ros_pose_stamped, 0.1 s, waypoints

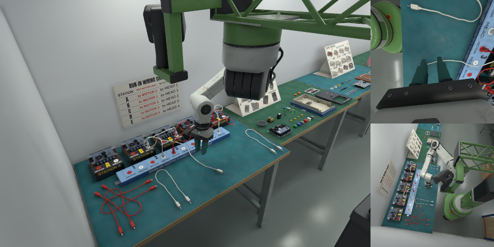R 574 -10 161, -3 9 -100, 94 34 0, 26. Base. Camera -74 448 812, 73 -43 -53, -54 -84 -5
pose: {position: {x: 0.5738, y: -0.0098, z: 0.1611}, orientation: {x: -0.572, y: -0.819, z: -0.027, w: 0.036}}
gripper: {position: 0.0260}
base: {forward: 0.0000, left: 0.0000, turn_left: 0.000}

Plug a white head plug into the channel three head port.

pose: {position: {x: 0.5678, y: -0.0123, z: 0.1588}, orientation: {x: -0.369, y: -0.928, z: -0.022, w: 0.054}}
base: {forward: 0.0000, left: 0.0004, turn_left: 0.000}
